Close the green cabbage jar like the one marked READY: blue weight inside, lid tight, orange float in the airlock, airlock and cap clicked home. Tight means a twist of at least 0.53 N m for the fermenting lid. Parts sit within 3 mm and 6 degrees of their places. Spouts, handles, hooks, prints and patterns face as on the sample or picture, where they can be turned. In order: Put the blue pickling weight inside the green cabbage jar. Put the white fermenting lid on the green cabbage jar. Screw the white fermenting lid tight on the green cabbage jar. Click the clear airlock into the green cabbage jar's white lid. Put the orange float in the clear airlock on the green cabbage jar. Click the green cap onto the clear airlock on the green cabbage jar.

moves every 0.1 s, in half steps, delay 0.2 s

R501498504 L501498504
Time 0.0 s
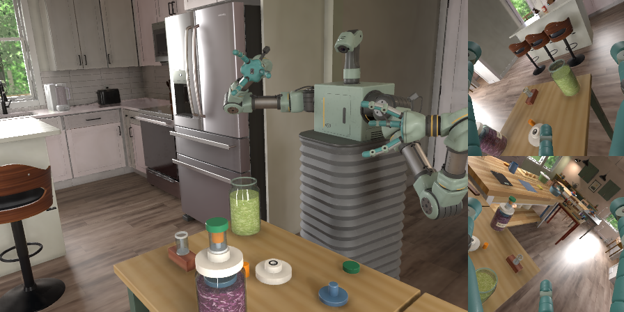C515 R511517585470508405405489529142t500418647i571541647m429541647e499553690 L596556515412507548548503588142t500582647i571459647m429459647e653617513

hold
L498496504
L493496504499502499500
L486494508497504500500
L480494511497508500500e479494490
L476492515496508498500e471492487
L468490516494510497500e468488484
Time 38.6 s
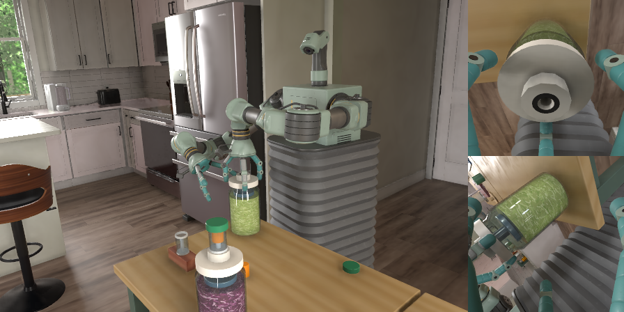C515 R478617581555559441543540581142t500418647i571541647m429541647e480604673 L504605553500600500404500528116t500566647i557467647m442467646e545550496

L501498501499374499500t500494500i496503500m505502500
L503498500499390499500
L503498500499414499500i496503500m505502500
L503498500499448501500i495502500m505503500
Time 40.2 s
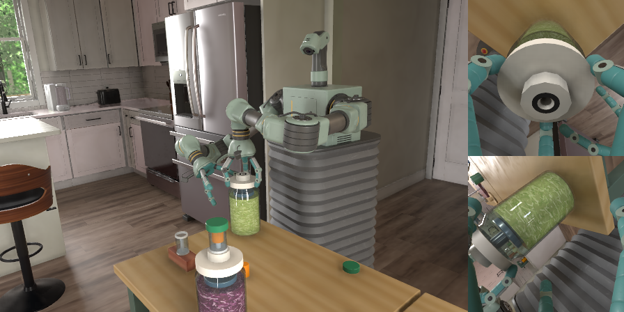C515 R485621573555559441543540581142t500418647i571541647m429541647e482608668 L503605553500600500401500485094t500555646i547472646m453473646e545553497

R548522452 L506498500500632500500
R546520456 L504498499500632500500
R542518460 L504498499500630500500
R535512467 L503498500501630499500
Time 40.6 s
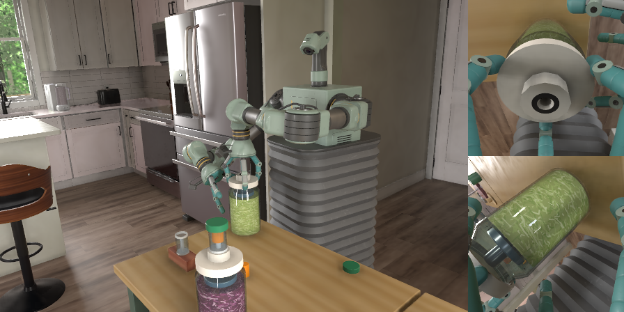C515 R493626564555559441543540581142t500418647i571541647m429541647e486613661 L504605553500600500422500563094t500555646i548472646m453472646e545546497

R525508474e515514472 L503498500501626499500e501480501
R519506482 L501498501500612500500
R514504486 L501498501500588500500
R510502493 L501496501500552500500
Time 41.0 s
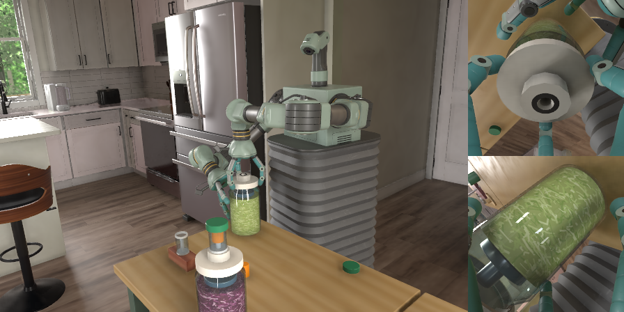C515 R498628559555559441543540581142t500418647i571541647m429541647e488615656 L504606553500600500489500599094t500555646i548472646m453472646e546542497

L501496501500524500500
hold
hold
hold
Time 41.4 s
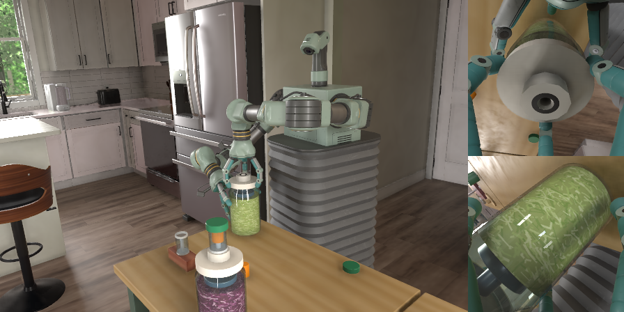C515 R499629558555559441543540581142t500418647i571541647m429541647e489616656 L504606553500600500512500599094t500555646i548472646m453472646e546540497

hold
hold
hold
L500496503
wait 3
R501496501t500505500i496498500m504498500 L503484503
Rt500512500i490494500m510494500 L503474503
Rt500511500i490494500m510494500 L503464503
Rt500509499i491495499m509495499 L503456503
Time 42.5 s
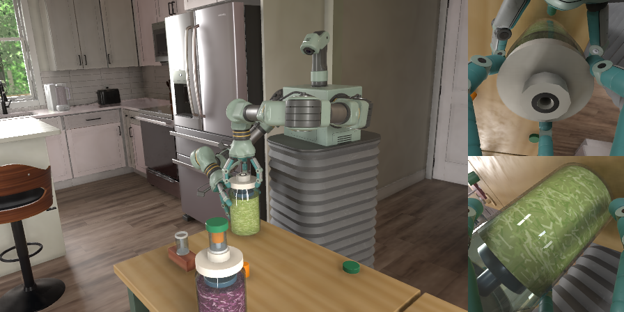C515 R499628558555559441543540581136t500424647i566538647m434538647e489616656 L504605553500600500512500599094t500555646i548472647m453472647e546540497

Rt500506500i497498500m498501500 L503460503
Rt500496500i496498499
Rt500507503i484491502m521489503 L503478503
Rt500524502i465480498m542477499
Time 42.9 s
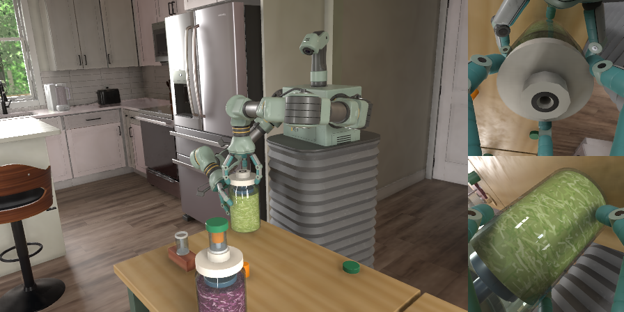C515 R499628558555559441543540581124t500431647i557533647m434537646e489616656 L504602553500600500512500599094t500555646i548472647m454472647e546537497

Rt500523501i469483498m537479498
Rt500524501i470485497m536480498 L501484504501504501500
R503496503t500524500i469485496m536478497 L503484503501520501500
Rt500525500i468484496m537477497 L503484503503540500500
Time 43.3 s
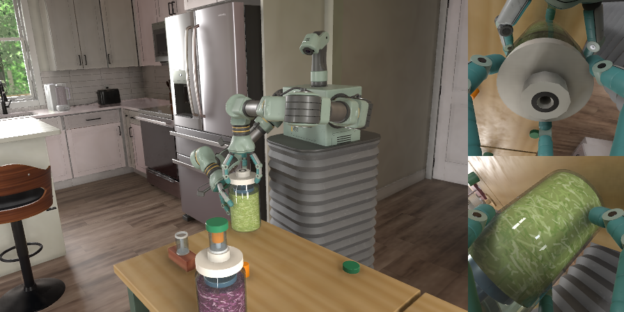C515 R499628558555559441543540581115t500432648i553529648m440535647e489616656 L504602553500600499512501599094t500555646i548472647m453472647e546537498

Rt500526500i467483495m538476496 L503484503503566500500
Rt500527500i466483495m540475496 L503484503501584501500
Rt500528500i464482494m541474495 L503484503501590501500
Rt500527500i465483495m540474496 L503484503501582501500
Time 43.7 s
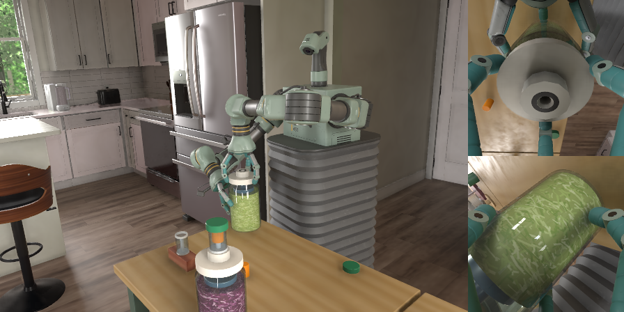C515 R499628558555559441543540581115t500432648i552529648m440535647e489616656 L504602553500600500546500589094t500555646i548472647m453472647e546535498

Rt500525501i468484496m537475497 L503484503503568500500
Rt500523501i470486497m535476498 L503484503501556501500
Rt500522501i471487497m534477498 L503484503501548501500
Rt500521501i472487497m533478498 L503484503501546501500
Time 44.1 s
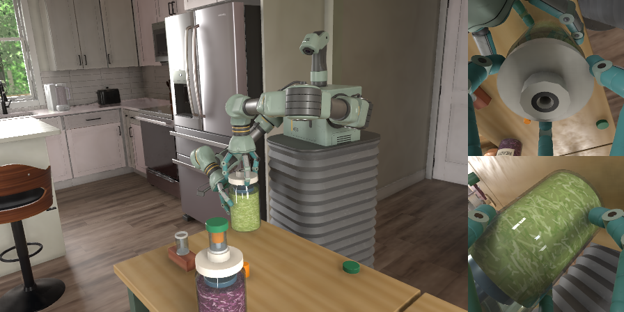C515 R499628558555559441543540581115t500432648i552529648m440534647e489616656 L504602553500600500580500560094t500555646i548472647m453472647e547533498

Ri473488498m532478499 L503484503500544500500
Rt500520501i474488498m532478499 L503484503500546500500
Ri475488498m531479499 L503484503500546500500
L506484503503546500500
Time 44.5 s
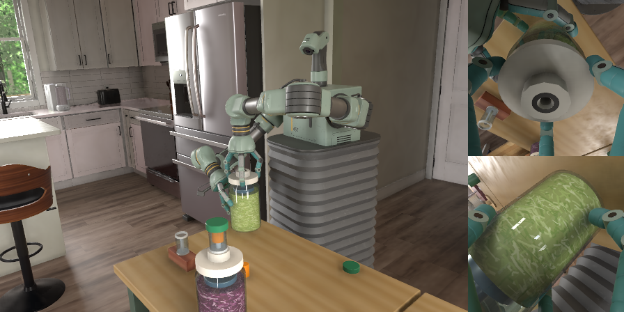C515 R499628558554559441544540580115t500432647i552530648m439534647e489616656 L503602553500600499593500536094t500555646i546470647m451474647e546531499

Ri477488498m532480499 L506486503503536500500
L506486503501528501500
L504486502500522500500
Rt500519501i478488498m532481499 L503484503500520500500
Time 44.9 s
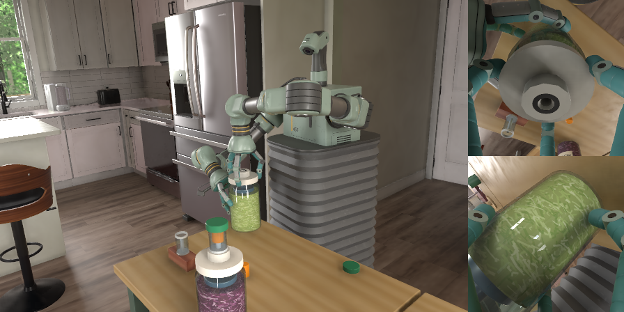C515 R499628558554560440544540580116t500432647i551530648m438533647e489616656 L503602553500600500599500515094t500555646i544469647m450475647e547530499

L504484504500518500500
R503496503500500500500i479488499m532482500 L503496503500500500500
Rt500520502i480488499
hold
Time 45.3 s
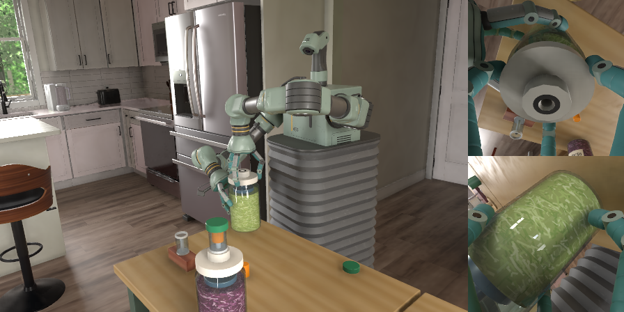C515 R499629558553560440545540580116t500431647i551530647m438533647e489617656 L503602553500600500600500509094t500555646i542469647m448476647e547530499

L504490502i459528484m548524483
hold
Rt500517502m528480500
Rt500508501i490494500m513491501
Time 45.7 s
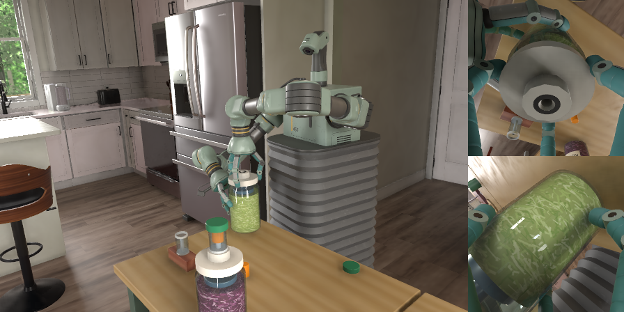C515 R499629558552560440546540580116t500432648i552529648m440534647e489617656 L503603553500600500599500512094t500555646i543469647m449475647e547531499

Rt500500499i500501500m499500500
Rt500499500i501501500m499501500
Rt500497500i502501500m498501500
Rt500497500i502500500m498501500
hold
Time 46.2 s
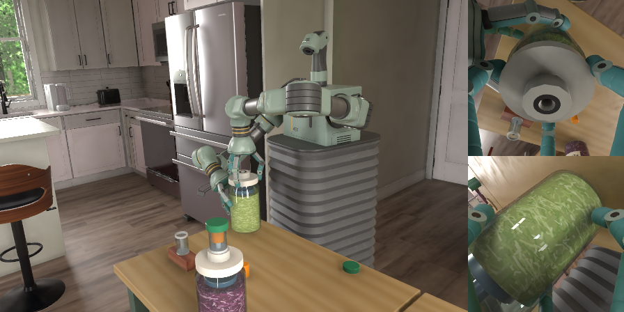C515 R499629558553560440545540580121t500430647i554532647m437536647e489616656 L503603553500600500599500511094t500555646i544470647m449475647e547531499

Rt500499500
Ri504502500m501499500
R503500503t500492500i512507500m493504500 L503488503
Ri512508499m494504500 L503498503
Rm496502500 L503506503
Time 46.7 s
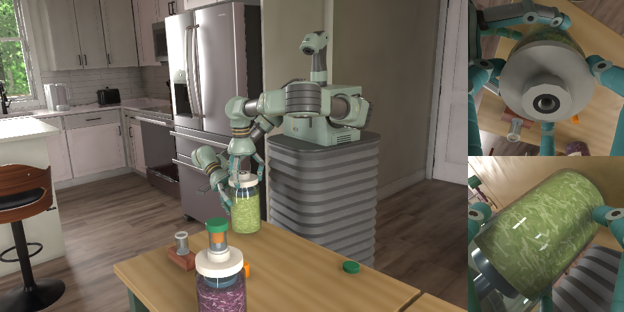C515 R499628558553560440545540580126t500427647i558533648m436537647e489616656 L503603553501600500599499510094t500555646i544470647m450474647e547531499

Ri503502499 L503506503
Ri502501500 L503486503
Rm501500500
hold
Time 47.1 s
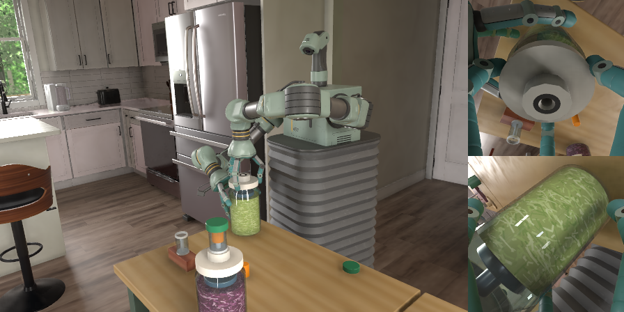C515 R499629558554560440545540580142t500420647i568539647m430540647e489616656 L503606553500600500599500510094t500555646i544470647m450474647e546533499

L501486501
hold
hold
hold
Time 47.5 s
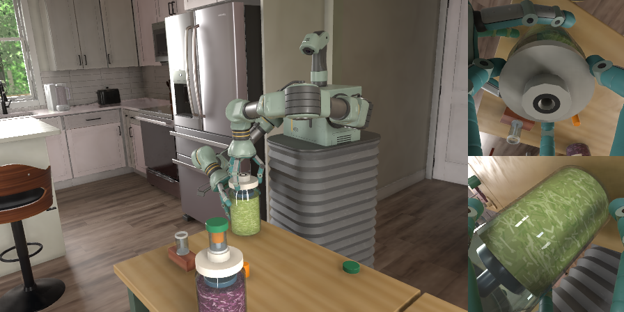C515 R499629558554560440545540580142t500420647i570540647m431540647e489616656 L503605553500600500599500510094t500555646i545470647m450474647e546532499

hold
R504498502
hold
hold
R503496503
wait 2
R496492510 L503498503t500475496i469521492m535518492
R487488521 Lt500493500i491506500m511506500
R475482532 Lt500501500i501499500m499500500
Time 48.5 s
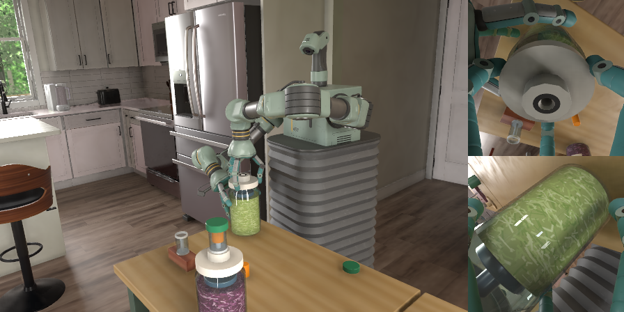C515 R499629558554560440545540580142t500420647i569540647m431540647e489616656 L503606553500600500599500510094t500555646i545471647m450474647e546533499

R468480539 Lt500502500i502499500m498499500
R465478542 Lt500503500i502499500m498499500
R462478544501500501500 Lt500504500i504498500m497498500
R458470548504502510500 L503498500500500500500t500509500i509497500m493494500
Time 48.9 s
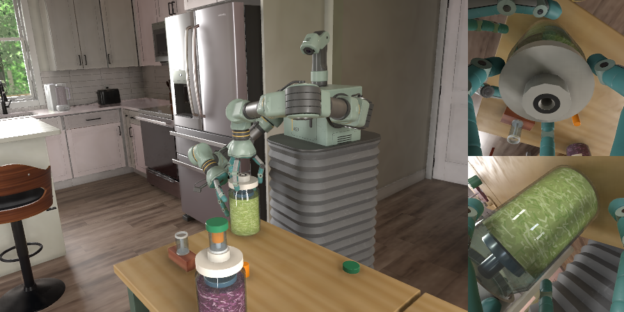C515 R494626564553560440545540580142t500420647i569540647m431540647e486614662 L503605553500600500599500510100t500558646i547469647m447473647e546532499

R448458552508504520500 L503496500t500507500m494494500
R445444550512508530500 L503486500i506499499m498497499
R444436540515508536500e456432520 L503472500
R447424528516508537500 L501452499500500503500i502501499
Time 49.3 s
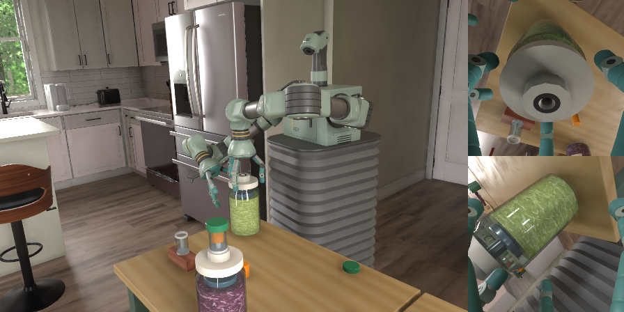C515 R484619573545567441542541580142t500420647i569540647m431540647e480606669 L503605553500600500599500510116t500566647i555466647m441467647e546532499

R446414518517508539500 L499434496498498507500
R445400506516510537500 L489424486495496518500
R444392496515508536500 L477424473494494528500t500494500i496502500m505502500
R447386485513508529500 L463438458491492537500t500488500i489506500m512506500
